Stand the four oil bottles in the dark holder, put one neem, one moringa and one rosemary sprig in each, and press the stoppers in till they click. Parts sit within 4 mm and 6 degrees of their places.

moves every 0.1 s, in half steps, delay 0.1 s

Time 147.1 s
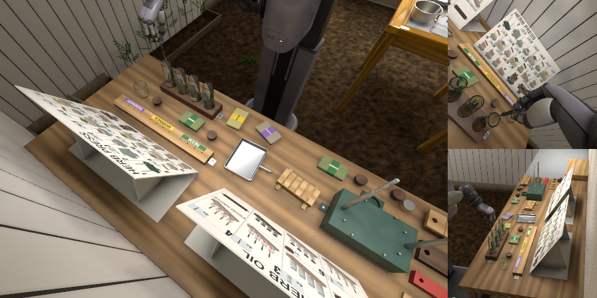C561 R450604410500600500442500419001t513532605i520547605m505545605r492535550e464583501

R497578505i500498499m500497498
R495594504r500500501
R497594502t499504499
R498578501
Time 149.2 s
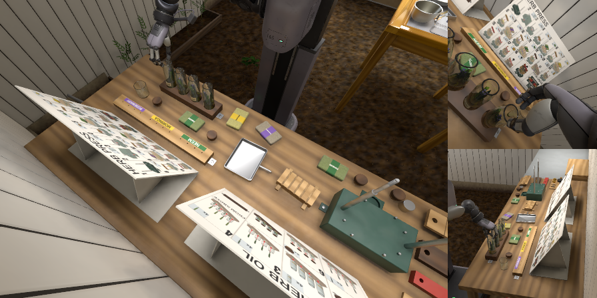C561 R449624410500600500442500419036t513513605i521562605m505562605r492534554e464592504

Rt500502501i499503500r500500501
Rt500506501m500499500
Rt500504501
hold
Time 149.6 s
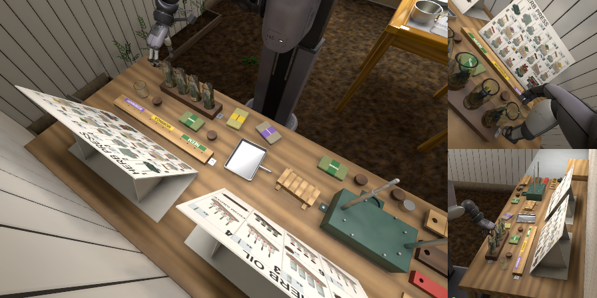C561 R449624410500600500442500419052t513506604i520571605m505571605r492534555e464592504

hold
hold
R500486497
R499464496
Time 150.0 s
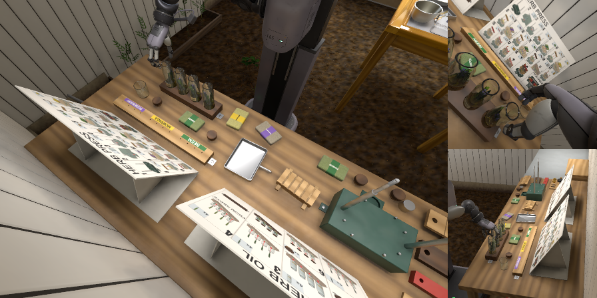C561 R449624410500600500442500419050t513508605i520571605m505571605r492534555e464592504

R494446487501506502500
R487440474501514502500
R483452462500524500500e493450455
R481470459500536500500
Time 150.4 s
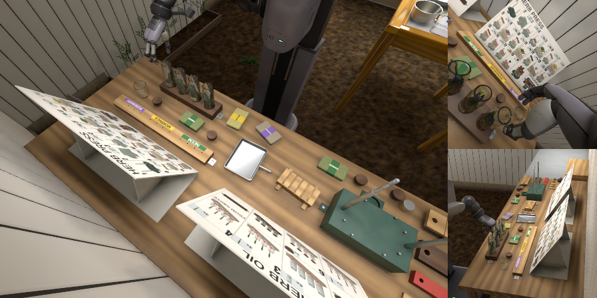C561 R447616408500600500438500421050t513508605i520570605m505571605r492534555e463585500

R479490458500544500500
R477504455500548500500
R476514453498548501500
R476524453498548501500
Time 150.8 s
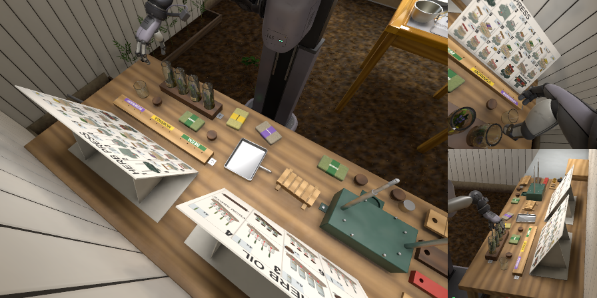C561 R444614402500600500423500436050t513508605i520570605m505571605r492534555e462579492

R477534457498546501500
R479544460498544501500
R483560465500534500500
R485582471501522502500
